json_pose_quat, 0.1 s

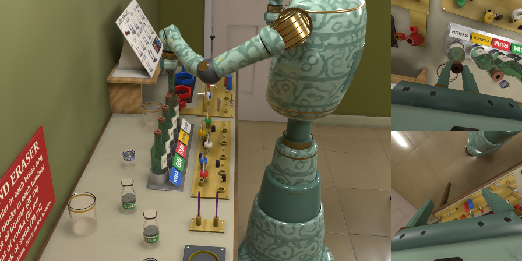R 255 -417 293, -1 0 -100, -1 100 0, 110. L 524 123 208, 0 0 -100, -35 94 0, 25. Base. Camera -300 1708 1011, 36 -79 -50, -91 -41 1
{"right": {"position": [0.255, -0.417, 0.293], "rotation": [0.004, 0.003, -1.000, -0.002], "gripper": 0.110}, "left": {"position": [0.524, 0.123, 0.208], "rotation": [0.002, 0.176, -0.984, -0.001], "gripper": 0.025}, "base": [0.000, 0.000, 0.000]}

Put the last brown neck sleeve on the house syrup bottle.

{"right": {"position": [0.256, -0.417, 0.293]}, "left": {"position": [0.524, 0.123, 0.207], "gripper": 0.020}}
